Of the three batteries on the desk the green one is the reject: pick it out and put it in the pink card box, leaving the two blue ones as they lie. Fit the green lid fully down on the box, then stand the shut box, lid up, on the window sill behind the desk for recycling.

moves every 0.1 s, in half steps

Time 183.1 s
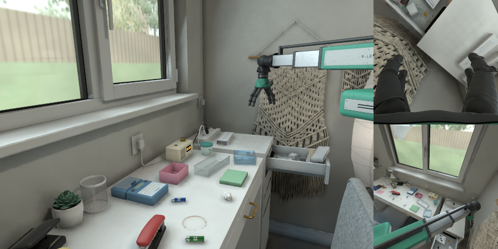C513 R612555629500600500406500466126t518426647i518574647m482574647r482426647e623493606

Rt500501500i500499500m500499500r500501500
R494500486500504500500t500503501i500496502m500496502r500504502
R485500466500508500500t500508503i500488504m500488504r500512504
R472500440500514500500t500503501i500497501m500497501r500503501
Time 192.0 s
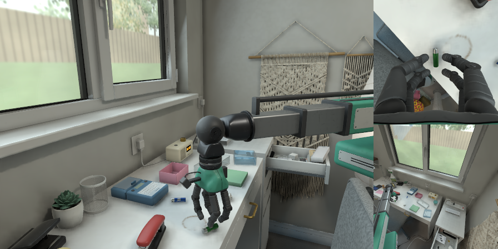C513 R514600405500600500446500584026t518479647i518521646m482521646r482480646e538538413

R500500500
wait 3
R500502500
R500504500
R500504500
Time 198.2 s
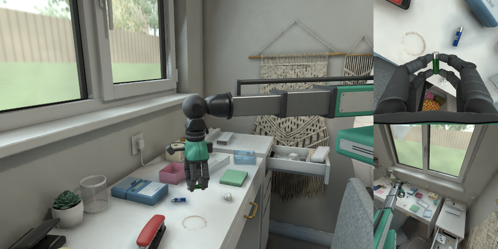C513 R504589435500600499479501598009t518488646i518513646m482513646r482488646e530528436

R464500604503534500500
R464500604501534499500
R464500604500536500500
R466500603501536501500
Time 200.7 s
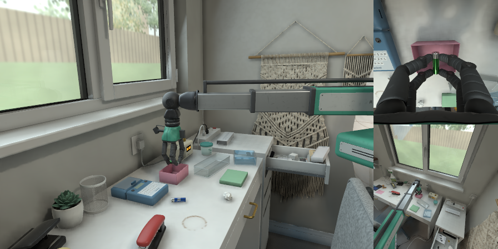C513 R484593492500600500543500590009t518488646i518513646m482513646r482488646e509532488

R500554500e499544501
R500554500e499544501
R500550500e499544501
R500536500e499536501
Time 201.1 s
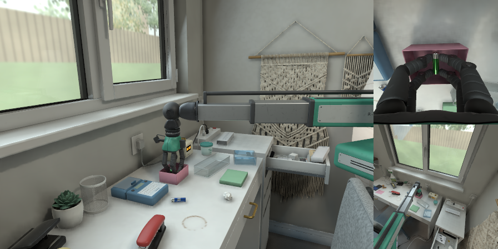C513 R484603492500600500543500590009t518488646i518513646m482513646r482488646e509542488

hold
R500502500
hold
hold
Rt500506498i500490496m500490496r500510496
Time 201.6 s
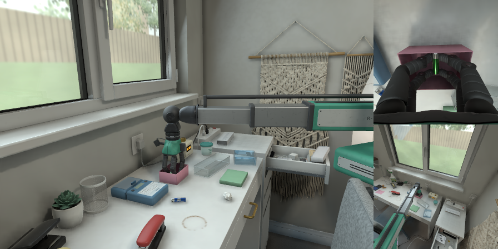C513 R484605492500600500543500590009t518488646i518513646m482513646r482488646e509544488

Rt500502499i500497499m500497499r500502499
Rt500499500i500501500m500501500r500499500
Rt500498500i500502500m500502500r500498500
Rt500497500i500503500m500503500r500497500
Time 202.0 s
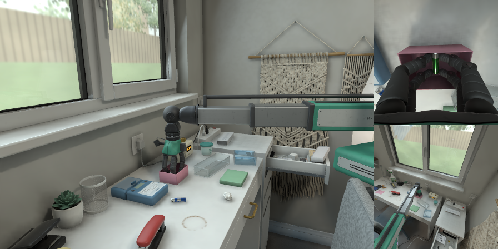C513 R484605492500600500543500590013t518486646i518515646m482514646r482486646e509544488

hold
Rt500498500m500502500r500498500
Rt500498500i500501500r500498500
Ri500501500m500501500
Rm500501500
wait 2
R500498500
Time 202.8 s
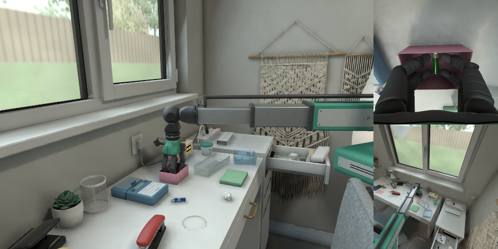C513 R484605492500600500543500590019t518482646i518517646m482517646r482482646e509544488

R500486500e499486501
R500470500i500501500e499470501
R500456500e499460501
R500448500e499456501
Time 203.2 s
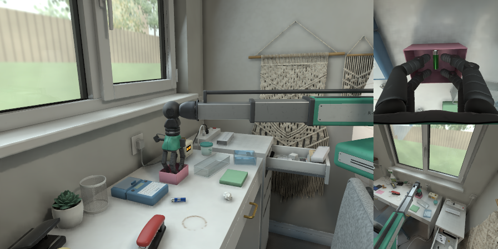C513 R484600492500600500543500590020t518482646i518518646m482517646r482482646e509538488

R500446500e499456501
R500448500e499456501
R500460500e499460501
R500478500e499478501
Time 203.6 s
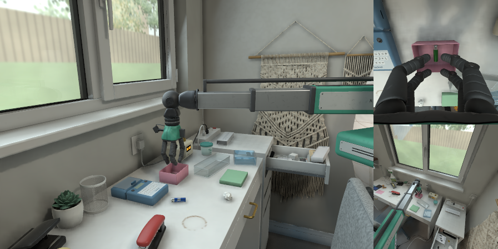C513 R484590492500600500543500590020t518482646i518518646m482517646r482482646e509529488

hold
hold
hold
hold
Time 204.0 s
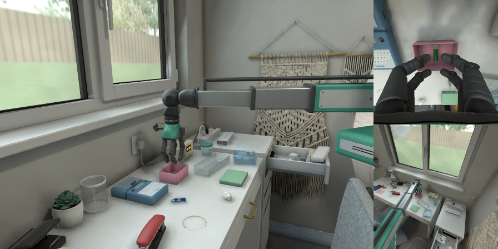C513 R484589492500600500543500590020t518482646i518518646m482517646r482482646e509528488

R521500498499498499500t500492500i500508500m500508500r500492500
R544500498t500483500i500516500m500517500r500483500
R569498494t500477500i500523500m500524500r500476500
R585500492t500474500i500526500m500527500r500473500
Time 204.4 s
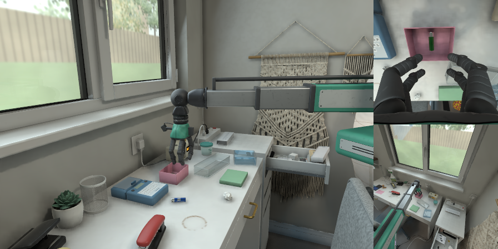C513 R495589491500600499542500591058t518463647i518536647m482536647r482464647e518528487

R595500494t500474500i500527500m500528500r500473500
R595500494t500474500i500528500m500528500r500473500
R595500494t500478501i500525500m500525500r500475500
R595500494t500487500
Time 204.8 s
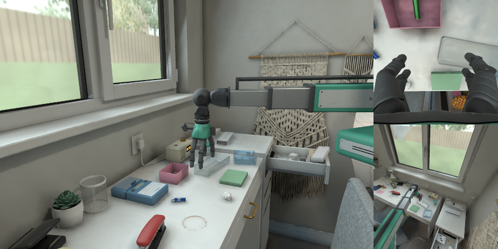C513 R516589489500600499542501591124t518430648i518570647m482571647r482430647e538528485

R595500494t500492499
R593500492
R580500494t500498500
R565500496
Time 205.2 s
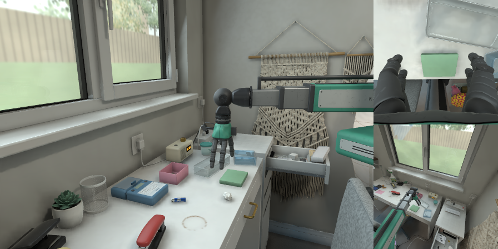C513 R535589487500600499542501591126t518425647i518574647m482574647r482426647e558528483

R547500497t500501500
R532500498
R516500498
hold
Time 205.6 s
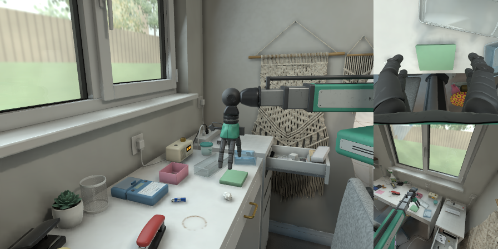C513 R541589487500600499542500591126t518426647i518574647m482574647r482426647e566528483

hold
hold
R500510500e499510501
R500526500e500526500
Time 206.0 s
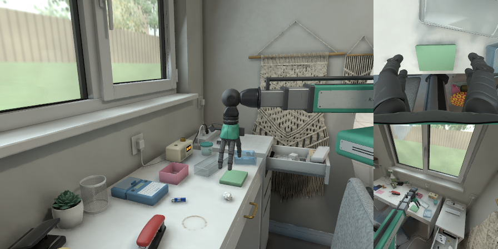C513 R541591487500600499542500591126t518426647i518574647m482574647r482426647e566529483

R500542500e500538500
R500548500e500544500
R500546500e500544500
R500534500e499534501
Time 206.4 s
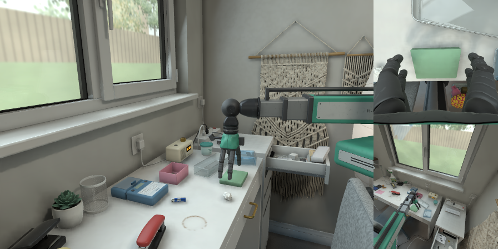C513 R541601487500600499542500591126t518426647i518574647m482574647r482426647e566538483

hold
hold
hold
hold
hold
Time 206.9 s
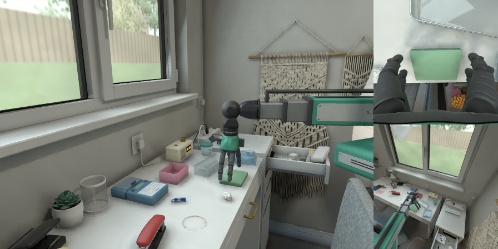C513 R541601487500600499542500591126t518426647i518574647m482574647r482426647e566540483

R500506500
R500518500e500518500
R500528500e499528501
R500528500e499528501
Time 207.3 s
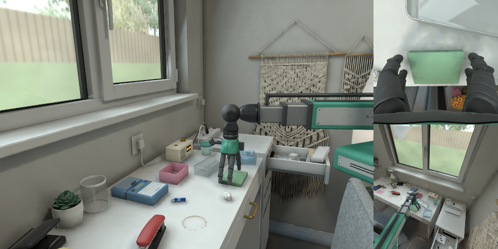C513 R541605487500600499542500591126t518426647i518574647m482574647r482426647e566543483

R500516500e499516501
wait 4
Rt500505500i500495500m500495500r500505500
hold
Rt500504500
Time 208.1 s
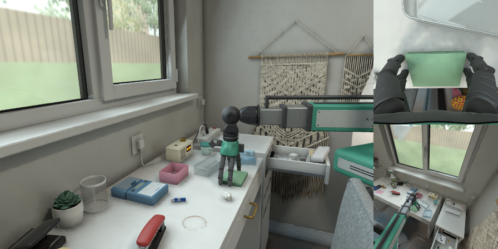C513 R541607487500600499542500591122t518431647i518569647m482569647r482431647e566545483

Rt500503499i500497499m500497499r500503499
Rt500503500i500496500m500496500r500503500
Rt500503500i500496500m500496500r500504500
Rt500503500i500496500m500496500r500504500
Rt500503500i500501500m500496500r500501500
Rt500501501i500496501m500496501r500503501
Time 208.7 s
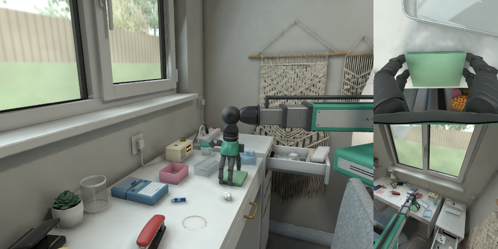C513 R541607487500600499542500591115t518435646i518566647m482565646r482434647e566545483

Rt500501501i500495501r500504501
Ri500495501
Rt500502501i500497501
Ri500498501
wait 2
R500496500
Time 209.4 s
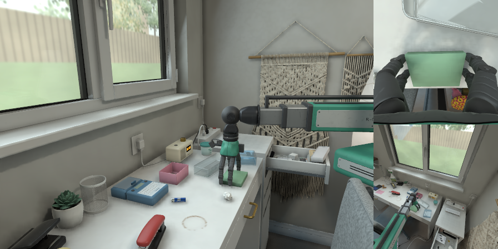C513 R541607487500600499542501591114t518434647i518565647m482564647r482435647e566545483

R500486500e499486501
R500470500r500504501e499470501
R500454500e499460501
R500446500e499456501
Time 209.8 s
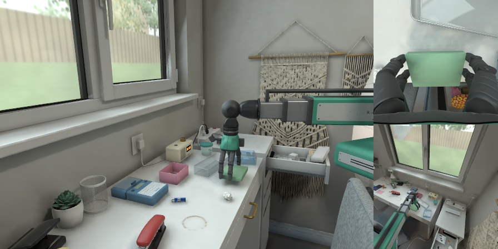C513 R541600487500600499542500591114t518434647i518565647m482565647r482435647e566539483

R500442500e499456501
R500444500e499456501
R500452500e500456500
R500470500e500470500
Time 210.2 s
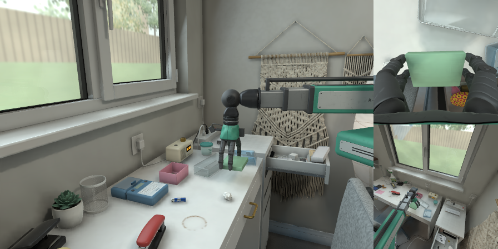C513 R541590487500600499542500591114t518434647i518565647m482565647r482435647e566529483

hold
hold
Rt500501500
hold
hold
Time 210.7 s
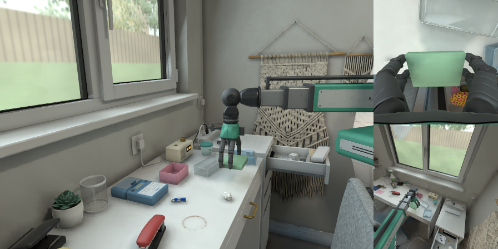C513 R541590487500600499542500591115t518434647i518565647m482565647r482435647e566528483

R486498500
R463498504501500499500
R436500506501500496500
R412502508501500496500m500496501
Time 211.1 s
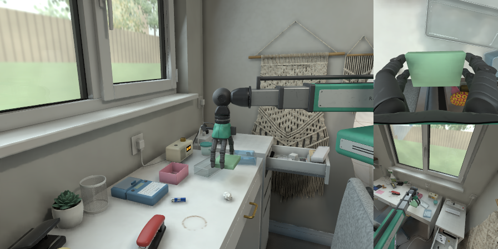C513 R531589488502600500542499591115t518434647i518565647m482564647r482435647e557528483

R400500509501500496500
R397500510501500496500
R397500510501500496500
R397500510501500496500
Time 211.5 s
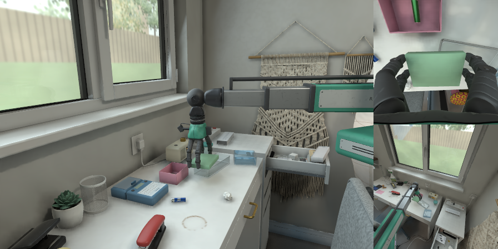C513 R508589490506600501542497591115t518434647i518565647m482564647r482435647e533528485

R397498510503500494500
R398498508503500494500
R407500508501500496500
R424500507500500497500i500498500
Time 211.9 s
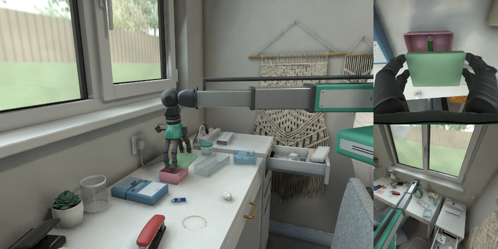C513 R487589492510599502542494591115t518434647i518565647m482564647r482435647e508528487

R442500506500500497500
R459498502
R476500502
hold
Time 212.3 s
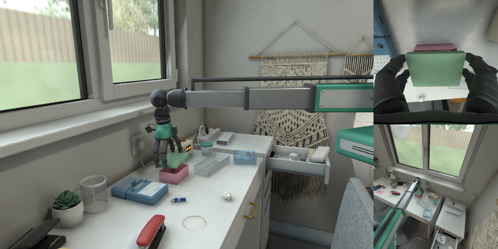C513 R480589493511599502542493591115t518434647i518565647m482564647r482435647e498528488

R499500501
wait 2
R500504500
R500518500e499518499
R500532500e497532500
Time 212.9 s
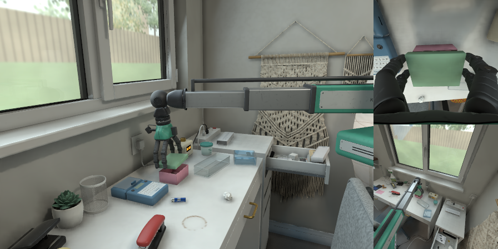C513 R480591493511599502542493591115t518434647i518565647m482564647r482435647e498530488

R500534500e497534500
R500522500e497522500
hold
hold
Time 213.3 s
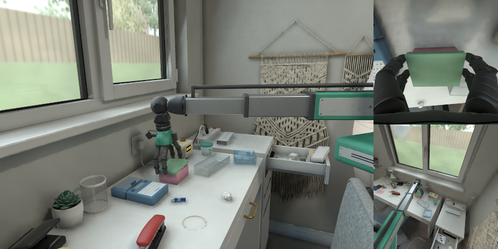C513 R480596493511599502542493591115t518434647i518565647m482564647r482435647e498535488

hold
hold
R501498501500500497500
R503498503498500496500
R506500503
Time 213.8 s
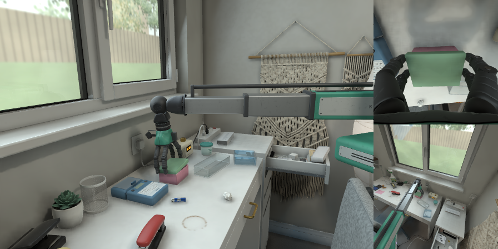C513 R480595493512599502542493591115t518434647i518565647m482564647r482435647e497534489

R507500501499500499500
R504500501496500502500
R501502501494500503500
R503502503494500506500
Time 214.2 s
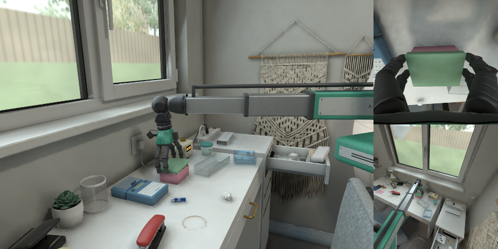C513 R481595494511599499542496591115t518434647i518565647m482564647r482435647e498534490

R504502501496500507500
R506500500497500509500
R504500498500500508500
R503500500500500508500
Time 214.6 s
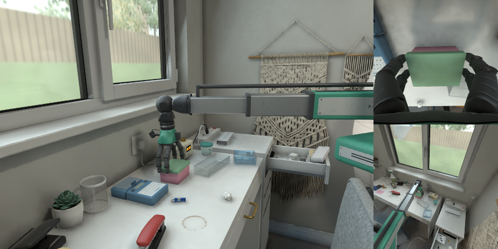C513 R482596494505600498542500591115t518434647i518565647m482564647r482435647e503534491

R503502500503500508500
R504502498504500507500
R503500497503500506500
hold
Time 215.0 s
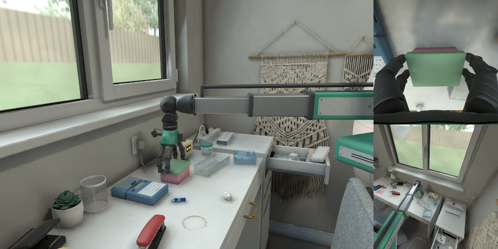C513 R482596494500600500542500591115t518434647i518565647m482564647r482435647e507534490

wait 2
R500500500
R500502500
R500504500
R500508500
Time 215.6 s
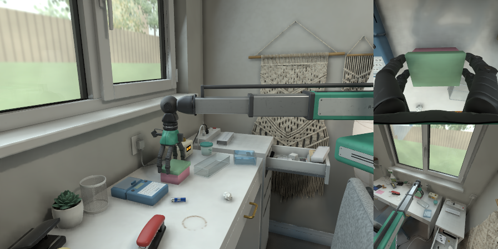C513 R482596494500600500542500591115t518434647i518565647m482564647r482435647e507535490

R500508500
R500508500
R500508500
R500508500
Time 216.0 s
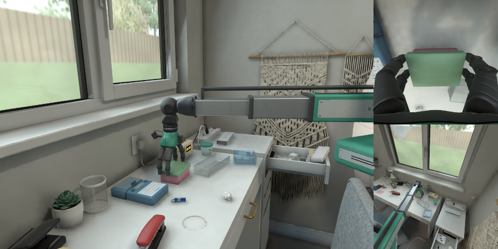C513 R482598494500600500542500591115t518434647i518565647m482564647r482435647e507537490

R500506500
hold
R500502500
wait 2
Ri500499501m500498501r500503501
Rt500501500i500499500m500499500r500501500
Rt500498500i500501500m500501500r500499500
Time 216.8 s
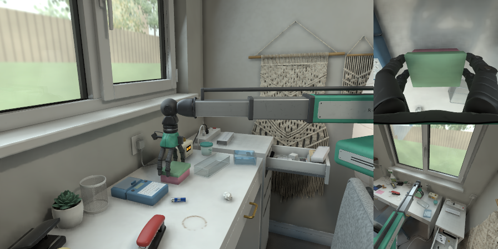C513 R482599494500600500542500591116t518434647i518565647m482565647r482434647e507537490

Rt500497500i500503500m500503500r500497500
Rt500496500i500504500m500504500r500496500
Rt500494500i500507500m500507500r500493500
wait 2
Ri500501500m500501500
hold
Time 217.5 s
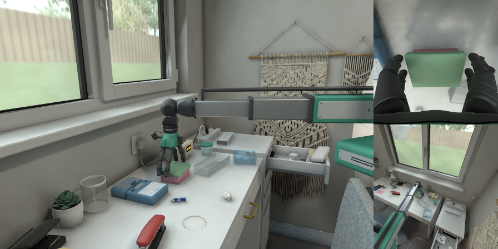C513 R482599494500600500542500591126t518426647i518574647m482574647r482426646e507537490

R504500498502502504500
R508500497506502514500
R515496493512500525500
R524490490516500535500
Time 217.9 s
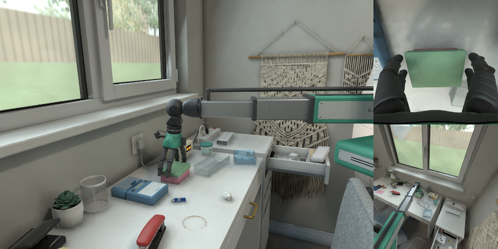C513 R483599493490599504542501591126t518426647i518574646m482574647r482426647e514538486

R527480489519500541500
R528472488519500543500
R525466488519500541500
R522466491516500535500
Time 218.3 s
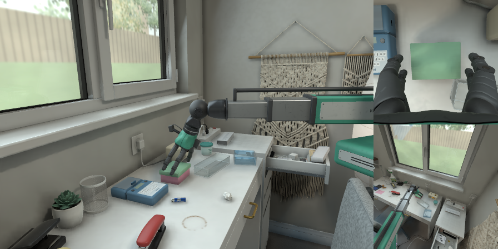C513 R488593491460590518542500591126t518426647i518574646m482574647r482426647e538538477

R515470493511500527500
R511478494509500520500
R507484496506500511500
hold
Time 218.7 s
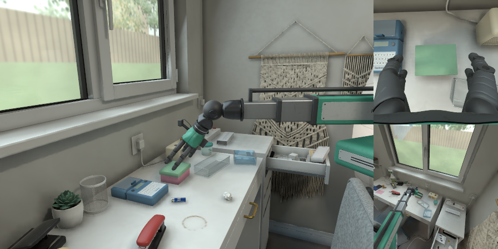C513 R491587489447581524542500591126t518426647i518574646m482574647r482426647e548538472

hold
R499500501500500500500
hold
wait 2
R500508500e501508501
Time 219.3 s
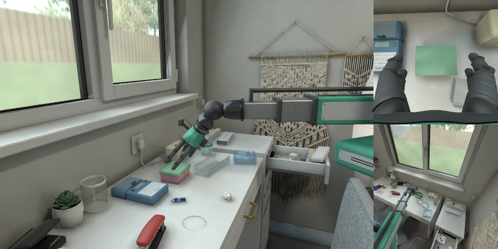C513 R491587490447581525542500591126t518426647i518574646m482574647r482426647e548538472

R500524500e501524501
R500540500e499538501
R500552500e497544503
R500554500e494544503
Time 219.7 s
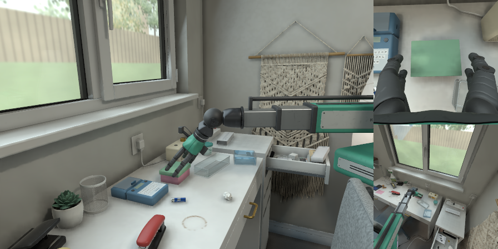C513 R491596490447582524542501591126t518426647i518574646m482574647r482426647e548545472

R500552500e497544503
R500544500e503544500
R500528500e507532498
hold
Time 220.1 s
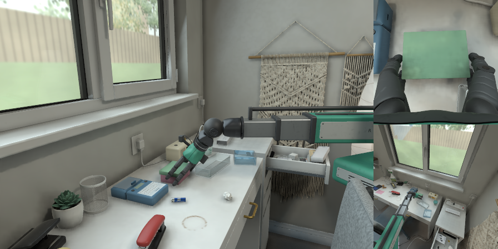C513 R491604490447581525542500591126t518426647i518574646m482574647r482426647e548554472

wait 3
Rt500503500i500496500m500497500r500504500
Rt500505500i500495500m500495500r500505500
Ri500495500m500495500r500505500
Rt500504500i500495500m500496500r500504500
Rt500503500i500495500m500496500r500505500
